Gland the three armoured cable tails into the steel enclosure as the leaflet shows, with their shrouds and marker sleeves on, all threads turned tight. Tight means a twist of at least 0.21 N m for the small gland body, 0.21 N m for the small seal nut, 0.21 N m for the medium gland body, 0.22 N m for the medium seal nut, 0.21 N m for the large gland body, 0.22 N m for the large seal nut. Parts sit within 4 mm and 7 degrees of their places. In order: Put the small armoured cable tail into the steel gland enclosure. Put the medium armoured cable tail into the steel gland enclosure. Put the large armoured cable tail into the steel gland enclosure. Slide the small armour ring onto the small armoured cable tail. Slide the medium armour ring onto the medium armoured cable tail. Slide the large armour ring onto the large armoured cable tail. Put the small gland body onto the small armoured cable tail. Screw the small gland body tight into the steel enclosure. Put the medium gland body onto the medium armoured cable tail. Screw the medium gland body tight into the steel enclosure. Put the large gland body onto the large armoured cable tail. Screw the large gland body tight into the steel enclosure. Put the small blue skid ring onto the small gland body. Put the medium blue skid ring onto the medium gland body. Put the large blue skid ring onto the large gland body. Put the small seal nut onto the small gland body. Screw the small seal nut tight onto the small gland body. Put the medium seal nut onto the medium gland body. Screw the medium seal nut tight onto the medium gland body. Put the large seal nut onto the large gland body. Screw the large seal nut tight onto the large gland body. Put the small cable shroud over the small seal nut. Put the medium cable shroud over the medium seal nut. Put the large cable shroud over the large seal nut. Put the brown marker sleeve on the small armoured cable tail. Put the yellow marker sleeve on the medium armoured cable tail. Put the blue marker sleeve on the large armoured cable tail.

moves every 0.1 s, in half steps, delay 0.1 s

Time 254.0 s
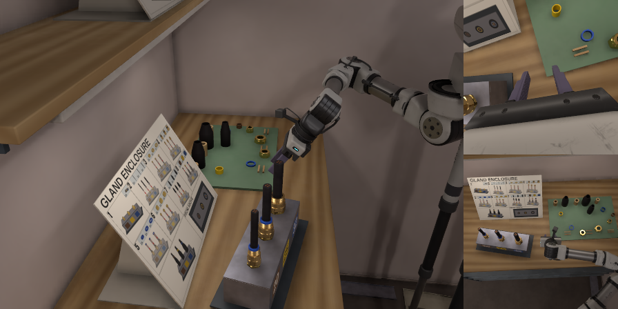C530 R527656504444582512522501598045e599610578

R468530593500506502500
R468532593500506502500
R466532594500506500500
R467532587500506500500
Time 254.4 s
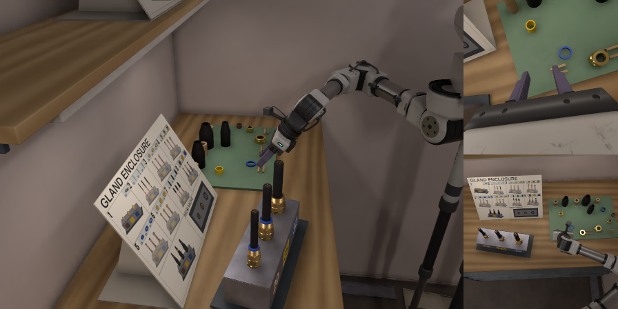C530 R520663524444582514526501597045e610616585

R468528571500506500500
R473522552
R485512527
hold
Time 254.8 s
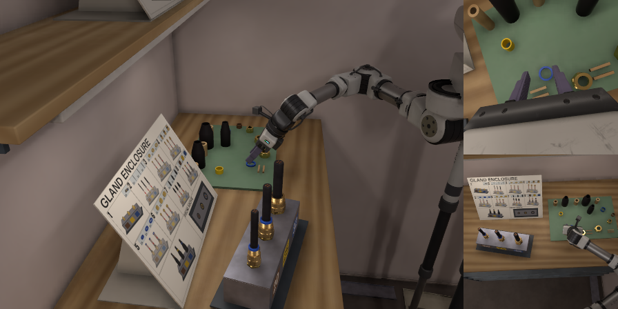C530 R513669539445582516529501596045e615620587

hold
R500500498
hold
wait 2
R500514500
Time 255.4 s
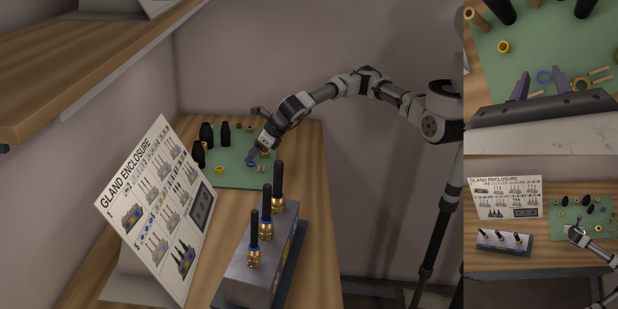C530 R512669540445582516530501596045e615620587

R500528498
R500526498
R500516500
hold
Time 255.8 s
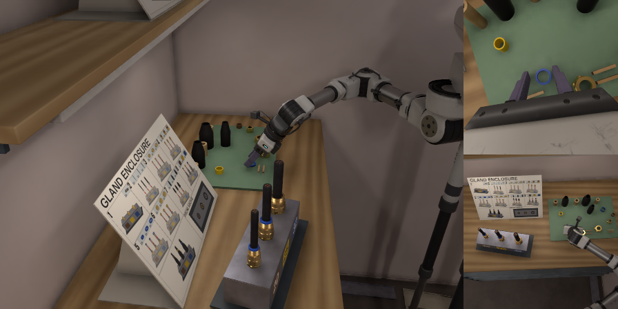C530 R512673540445582516530501596045e615622587

hold
R500500500
R500500500500500500460
R500502500500500500460
R500500500500500500460
R500500500
hold
